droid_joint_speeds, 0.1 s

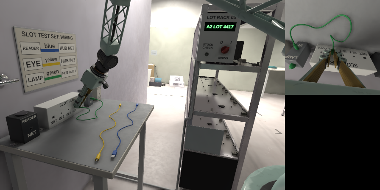R joints 45 56 92 -102 -25 64, 829 -605 78, 58 0 -81, 0 100 0, 12. Torso joints 189. Base. Camera 234 176 418, 24 -93 -29, -96 -27 4

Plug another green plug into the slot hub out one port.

[0.01, 0.00, 0.00, -0.04, -0.04, 0.05, 0.83, 0.000, 0.000, 0.000, 0.00]
